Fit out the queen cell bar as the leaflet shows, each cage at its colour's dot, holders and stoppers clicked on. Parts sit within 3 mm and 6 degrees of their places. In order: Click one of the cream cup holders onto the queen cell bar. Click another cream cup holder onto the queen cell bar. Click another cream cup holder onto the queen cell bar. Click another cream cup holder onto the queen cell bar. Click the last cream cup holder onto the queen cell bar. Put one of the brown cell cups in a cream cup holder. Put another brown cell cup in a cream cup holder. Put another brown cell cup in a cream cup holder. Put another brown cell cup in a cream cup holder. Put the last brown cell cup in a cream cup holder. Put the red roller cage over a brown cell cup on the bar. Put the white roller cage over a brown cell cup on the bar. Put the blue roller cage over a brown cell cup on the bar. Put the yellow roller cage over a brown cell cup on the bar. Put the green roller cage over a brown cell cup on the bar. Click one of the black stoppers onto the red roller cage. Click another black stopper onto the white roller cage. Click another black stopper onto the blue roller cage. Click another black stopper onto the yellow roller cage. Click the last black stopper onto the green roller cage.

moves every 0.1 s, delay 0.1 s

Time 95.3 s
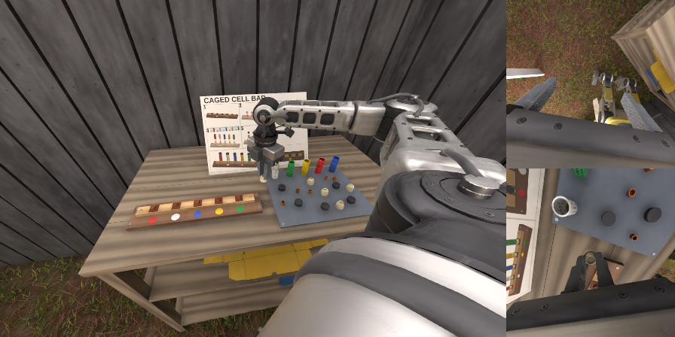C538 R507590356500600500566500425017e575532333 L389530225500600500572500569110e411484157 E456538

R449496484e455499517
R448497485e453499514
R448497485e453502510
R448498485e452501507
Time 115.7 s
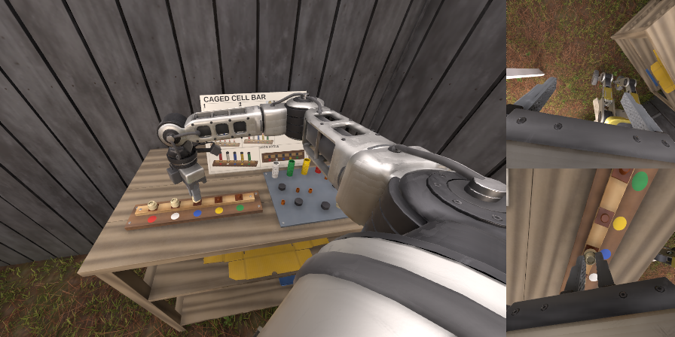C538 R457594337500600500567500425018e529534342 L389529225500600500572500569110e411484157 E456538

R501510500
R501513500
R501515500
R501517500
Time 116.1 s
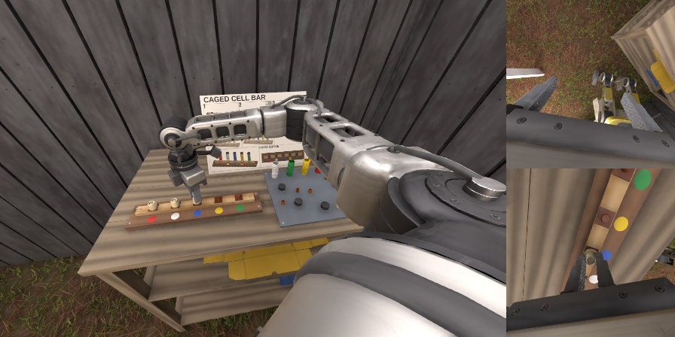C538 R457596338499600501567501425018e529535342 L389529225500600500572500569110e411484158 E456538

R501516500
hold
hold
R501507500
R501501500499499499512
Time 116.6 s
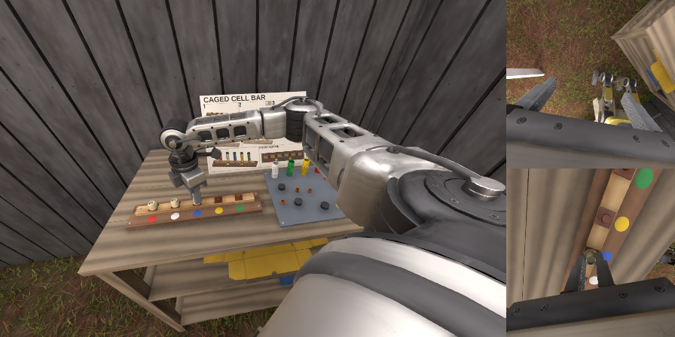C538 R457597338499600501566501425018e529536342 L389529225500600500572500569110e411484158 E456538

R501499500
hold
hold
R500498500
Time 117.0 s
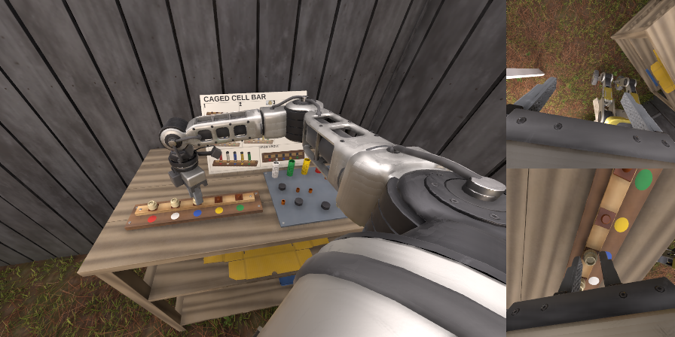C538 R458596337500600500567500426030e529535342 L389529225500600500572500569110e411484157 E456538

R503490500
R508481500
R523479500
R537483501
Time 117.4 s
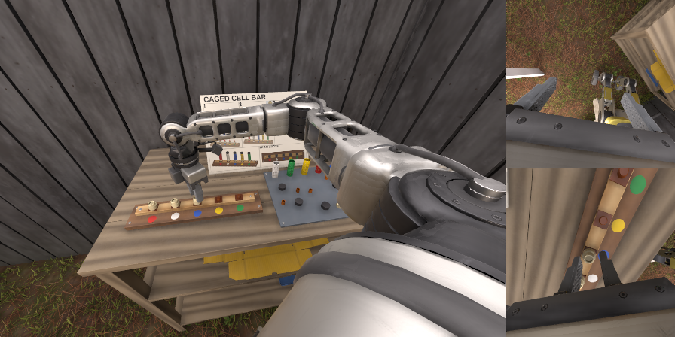C538 R459592337500600500567500426030e531534342 L389529225500600500572500569110e411484157 E456538

R547489501
R551493500
R552497500
R552499501
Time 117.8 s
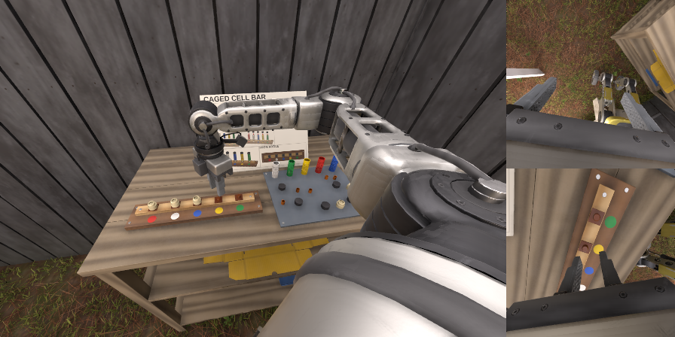C538 R478587337500600500567500426030e550531342 L389529225500600500572500569110e411484157 E456538

R552501500e552497483
R552501500e551494480
R552502500
R552503500
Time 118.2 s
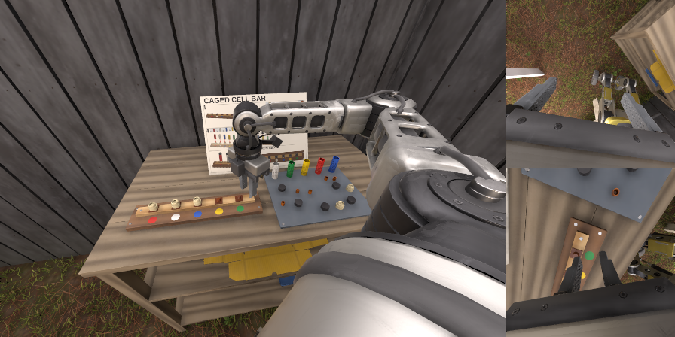C538 R500588337500600500567500426030e573531335 L389530225500600500572500569110e411484157 E456538

R553504501
R552504501
R552505500
R552505500
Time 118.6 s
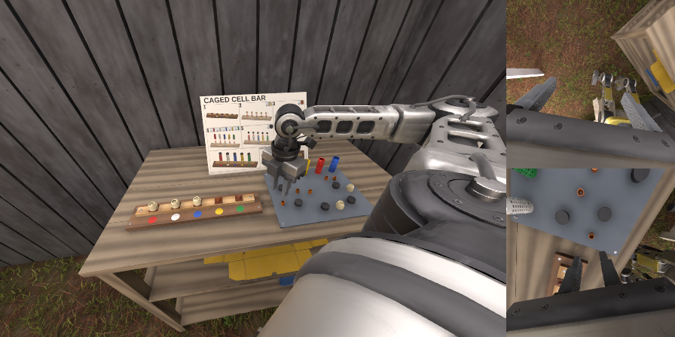C538 R523589337500600500567500426030e593530319 L389530225500600500572500569110e411484157 E456538

R552506501
R552506501e526498454
R552507501
R551508501
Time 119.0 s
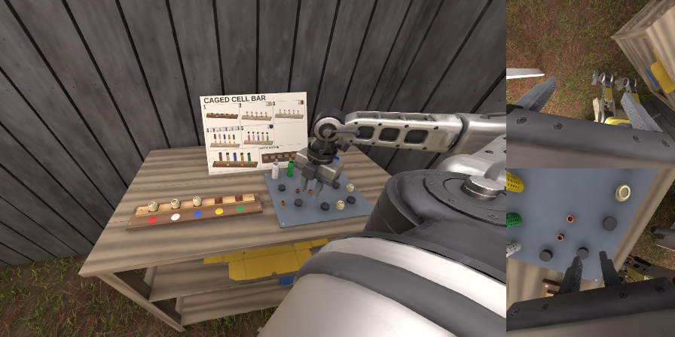C538 R546592337500600500567500426030e607528299 L389530225500600500572500569110e411484157 E456538

R547509500
R540508500
R529507500
R519506500
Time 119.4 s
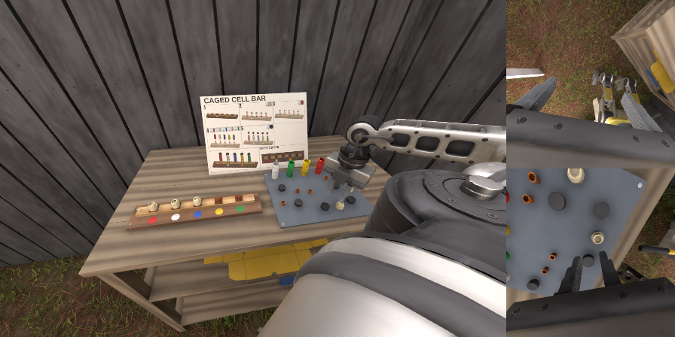C538 R564595337500600500567500426030e612526284 L389530225500600500572500569110e411485157 E456538

R510503501
hold
hold
hold
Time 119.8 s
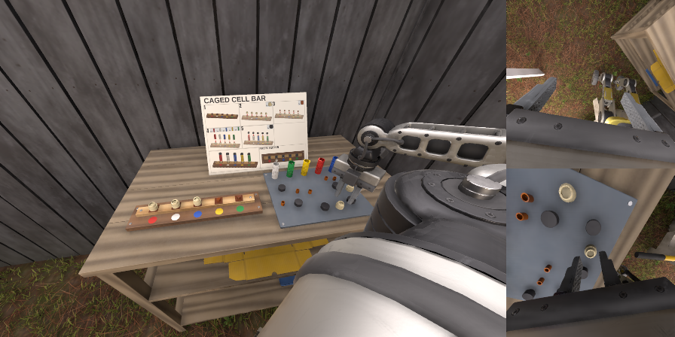C538 R571597337500600500567500426030e612526280 L389530225500600500572500569110e411484157 E456538

R499507499e500504501
R499514499
R499515500
R500512501
R500507500
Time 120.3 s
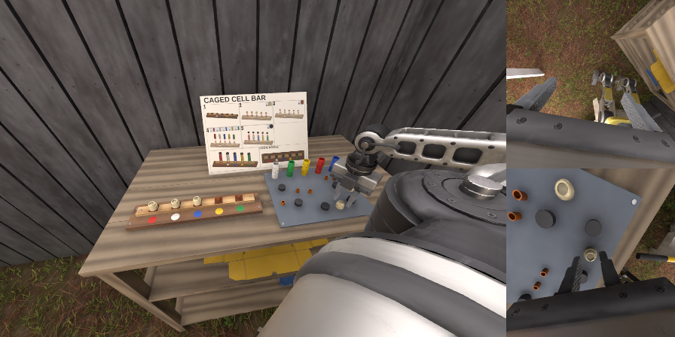C538 R571601337500600500567500426030e612526282 L389530225500600500572500569110e411484157 E456538

R500503500
R500501500
hold
hold
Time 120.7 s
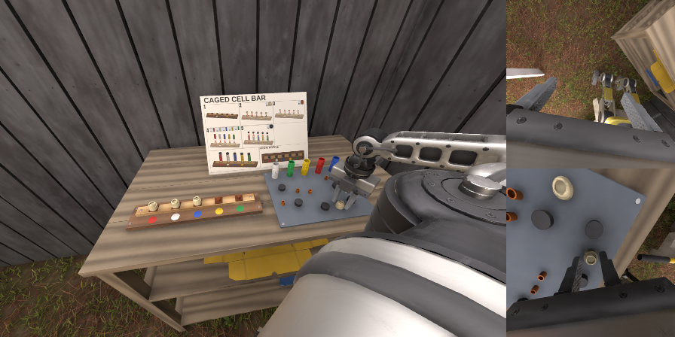C538 R571603337500600500567500426030e612527282 L389530225500600500572500569110e411484157 E456538

R500500500500501500470
hold
hold
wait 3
R497488500
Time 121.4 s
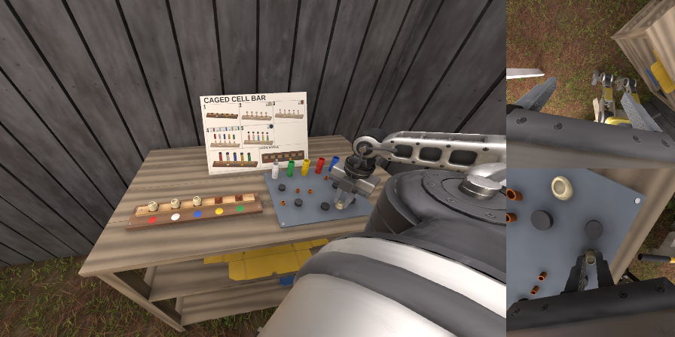C538 R571603337500600500566500425018e612527282 L389530225500600500572500569110e411484157 E456538

R492477500
R477476500e498502510
R461480501e494505525
R450484502e490505537
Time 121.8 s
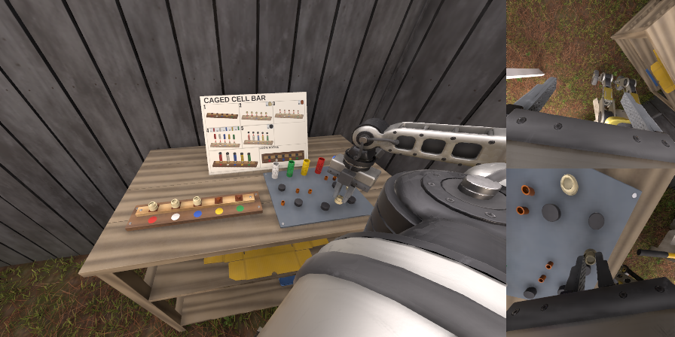C538 R568597337500600500566500425018e612526284 L389530225500600500572500569110e411484157 E456538

R446487501e485506544
R444489501
R443490501
R443492501
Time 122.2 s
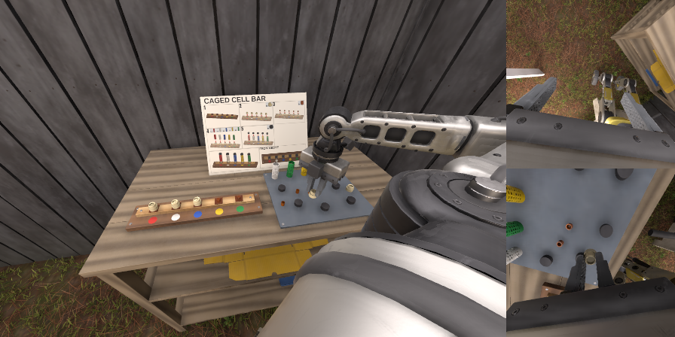C538 R544590338500600500566500425018e605529302 L389530225500600500572500569110e411485157 E456538

R444493501
R444494501
R443496501
R443497501
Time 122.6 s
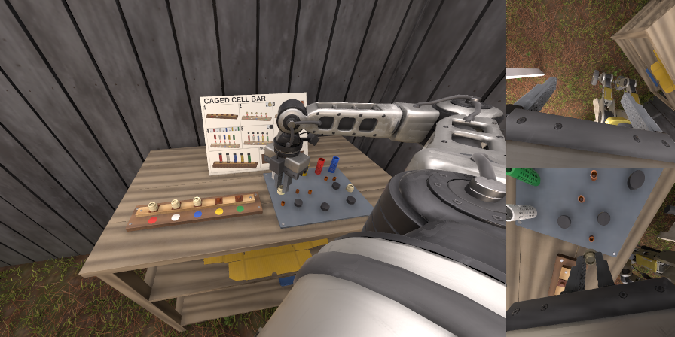C538 R522587339500600500566499425018e589530323 L389530225500600500572500569110e411485157 E456538

R443498501
R443501501
R444504500
R449506500
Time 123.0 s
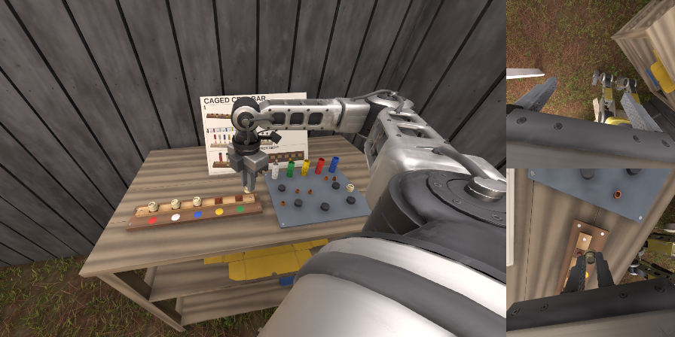C538 R494586339501600499566499425018e566532338 L389530225500600500572500569110e411485157 E456538

R457509501e458502509
R470511501
R481509501
R491506500
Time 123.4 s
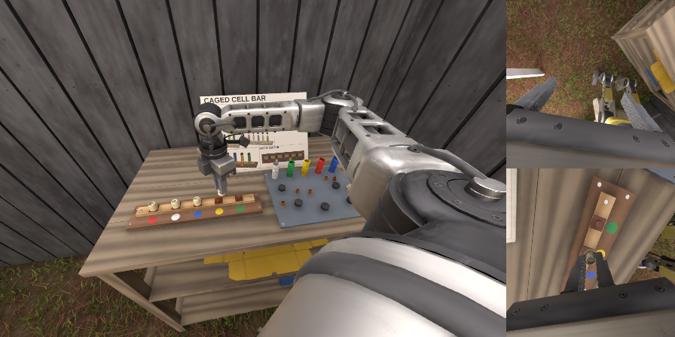C538 R476589340500600500566499425018e548533342 L389530225500600500572500569110e411484157 E456538

hold
hold
hold
hold
R501506500
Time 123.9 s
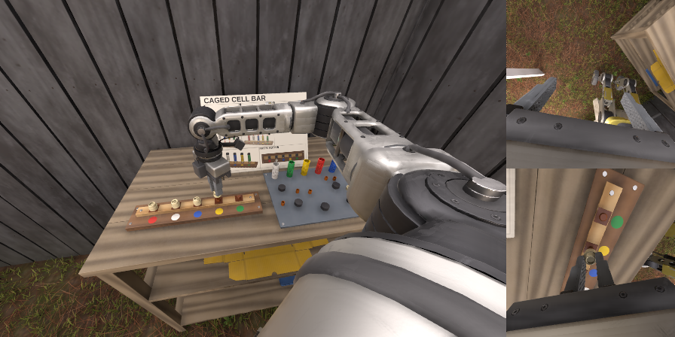C538 R473591340500600500566500425018e545534342 L389530225500600500572500569110e411484157 E456538

R501511501
R501512501
R500509500
R499508500
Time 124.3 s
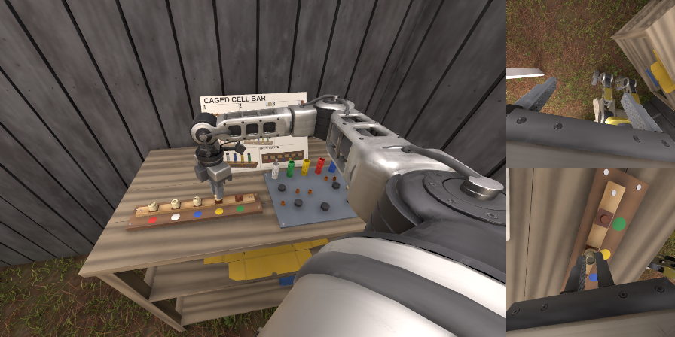C538 R474595340500600500566500425018e546535342 L389530225500600500572500569110e411484157 E456538

R500508500
R500509500
R500512500
R500514500
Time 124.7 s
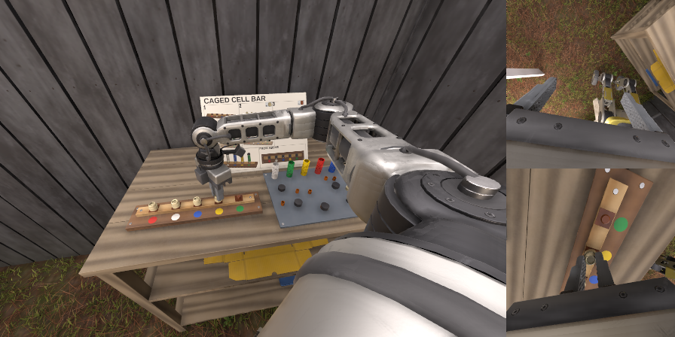C538 R473597340500600500566500425018e545536342 L389530225500600500572500569110e410485157 E456538

R500515500
hold
R501514500
hold
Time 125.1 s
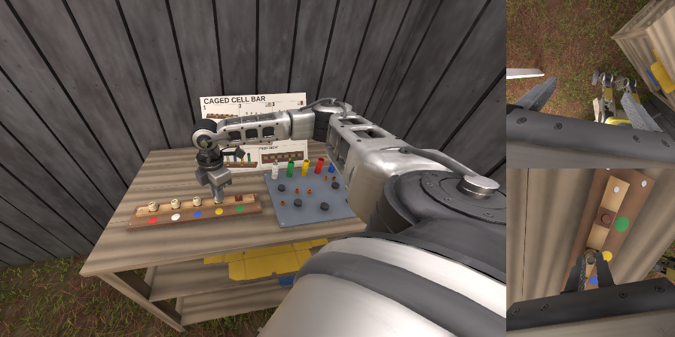C538 R473598340499600500566501425018e545537343 L389530225500600500572500569110e410485158 E456538

hold
R501507500
R501501500500499499512
R501500500
R500499500500500500500
R500499500
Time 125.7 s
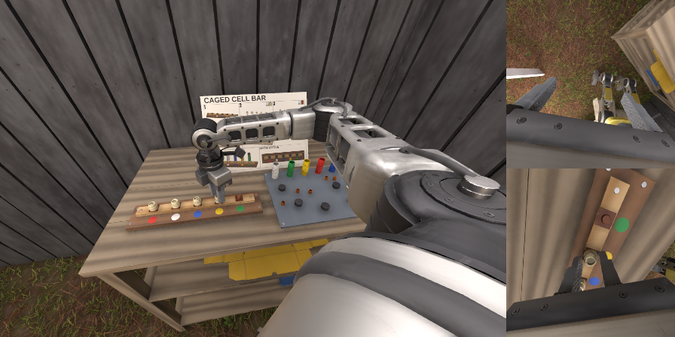C538 R474598340500600500567500426030e545537342 L389530225500600500572500569110e411484157 E456538

R501498501
R503489501
R509480501
R523479503
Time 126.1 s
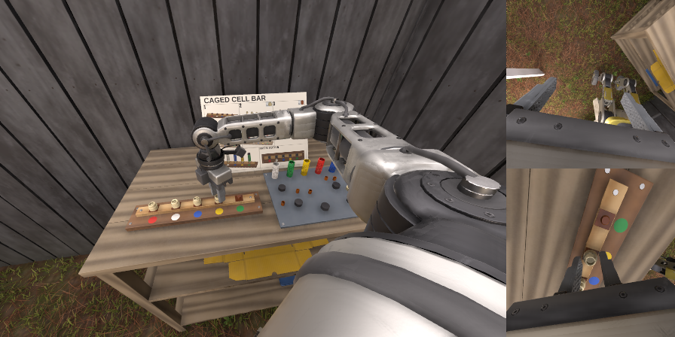C538 R474596340500600500567500425030e546536342 L389530225500600500572500569110e411484157 E456538

R537484506
R547489508
R551493508
R553497508
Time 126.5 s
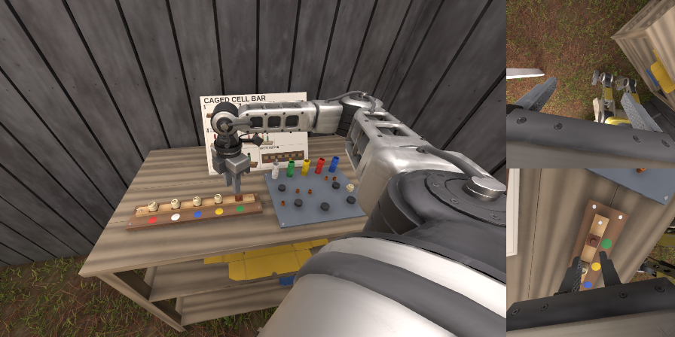C538 R488589342500600500567501425030e561533339 L389530225500600500572500569110e411484157 E456538

R553499508
R552500508
R552501508
R552502508
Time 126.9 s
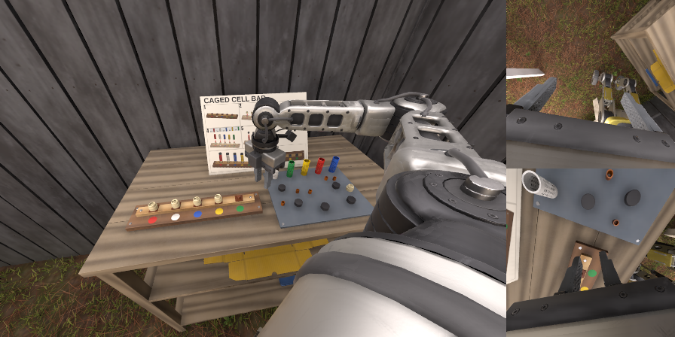C538 R511588345500600500567501425030e582531329 L389530225500600500572500569110e411484157 E456538

R553503508
R553504508e531497466
R552504508e528499466
R552504508e523499466
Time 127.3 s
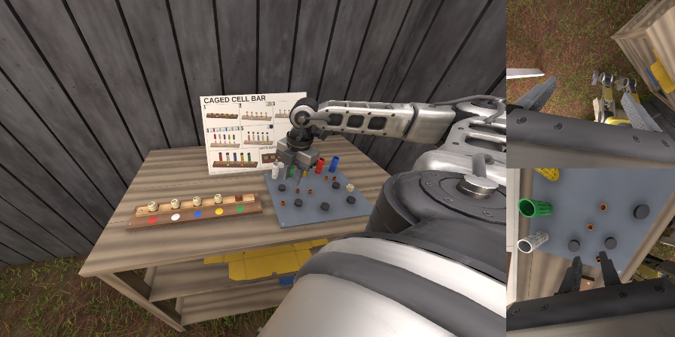C538 R534589349500600500567500425030e597529314 L389530225500600500572500569110e411484157 E456538

R552505508e519496468
R553506508e516497470
R552506509e513498473
R552508509e510500477
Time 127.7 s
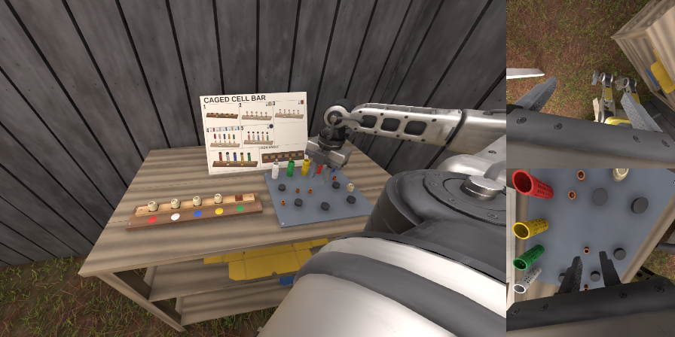C538 R557591352500600500567500425030e606528300 L389530225500600500572500569110e411484157 E456538

R551508508
R547508507
R540508506
R529507504
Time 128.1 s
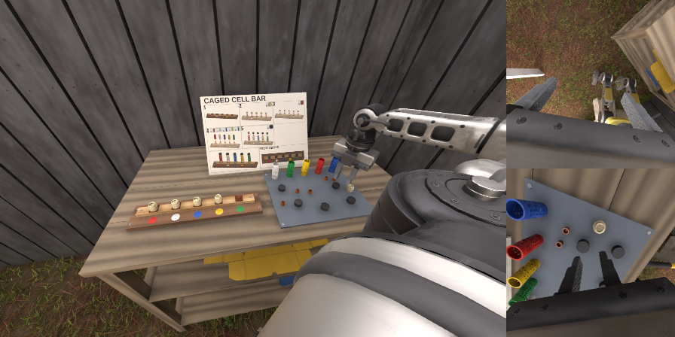C538 R579594355499600500567501425030e610528291 L389530225500600500572500569110e411485157 E456538

R519506503
R510503502
hold
R500500500
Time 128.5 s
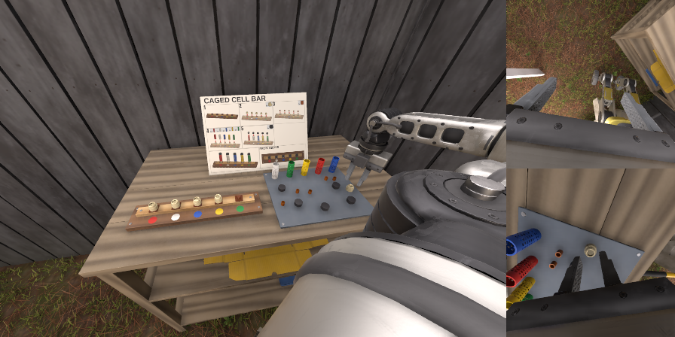C538 R588597357500600500567500425030e610527290 L389530225500600500572500569110e411485157 E456538

hold
R500501500
R499507500
R499514500
R499515500e499505504
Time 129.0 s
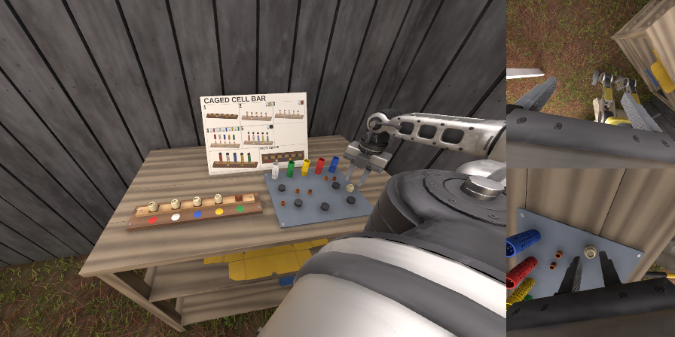C538 R588598357500600500567500425030e610527290 L389530225500600500572500569110e411485157 E456538

R500511501
R500507500
hold
hold
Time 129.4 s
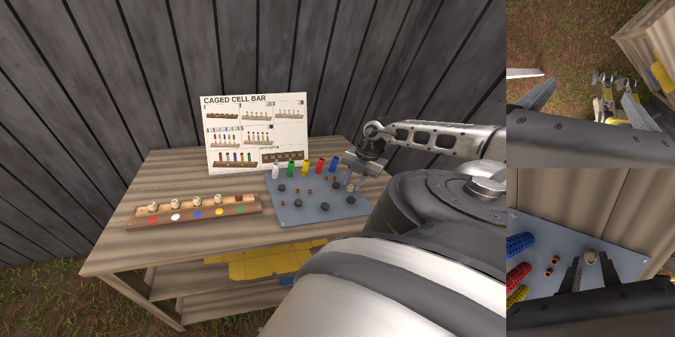C538 R588603357500600500567500425030e610529291 L389530225500600500572500569110e411484157 E456538

R500500500
R500500500500500500470
hold
hold
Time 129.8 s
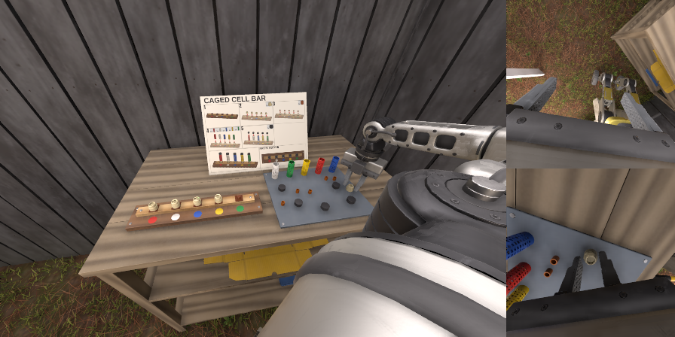C538 R588603357500600500567500425018e610529291 L389530225500600500572500569110e411484157 E456538

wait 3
R498490499
R494480498
R481478492
R467483487e500498499
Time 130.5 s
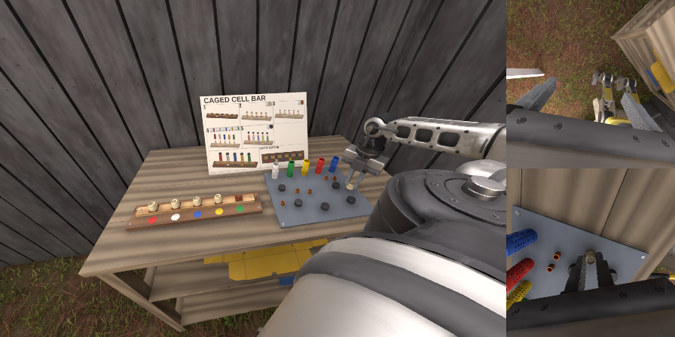C538 R587599356500600500567500425018e610528290 L389530225500600500572500569110e411484157 E456538

R457487485e499502504
R453490485e497501509
R451492486e495500515
R450494487e493503520
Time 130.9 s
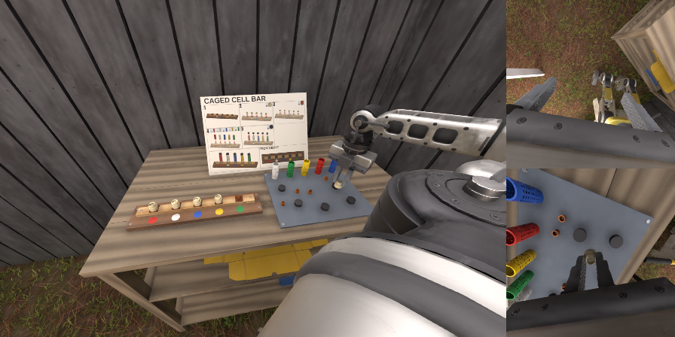C538 R570593350500600501567500425018e610527291 L389530225500600500572500569110e411484157 E456538

R450494489
R450495490
R449496491
R449497493
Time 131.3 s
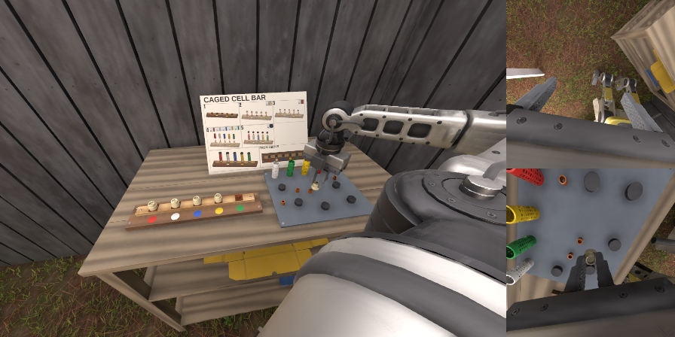C538 R548589345500600500567500425018e605528302 L389529225500600500572500569110e411484157 E456538

R449498494
R449498495
R449498496
R449499497
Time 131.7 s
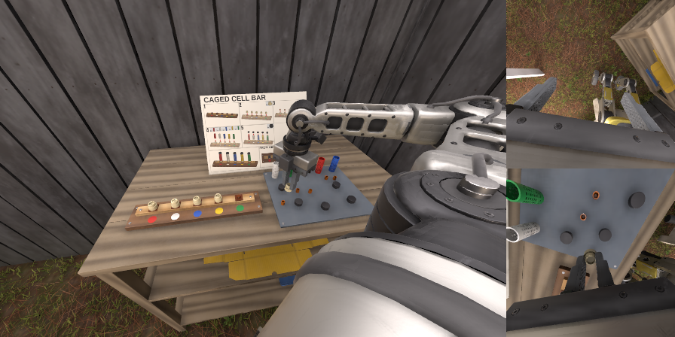C538 R526588343500600500567500425018e594530319 L389529225500600500572500569110e411484157 E456538

R449500499e457502533
R449501500e455499530
R453503500e458501523
R460504500
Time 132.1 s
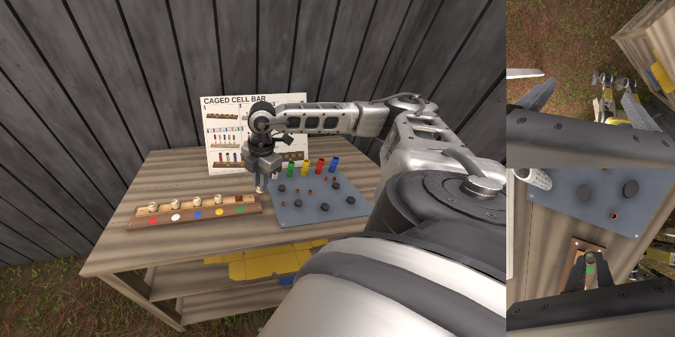C538 R504589342500600500567500425018e575532333 L389530225500600500572500569110e411485157 E456538

R471504500
R481504500
R491503500
hold
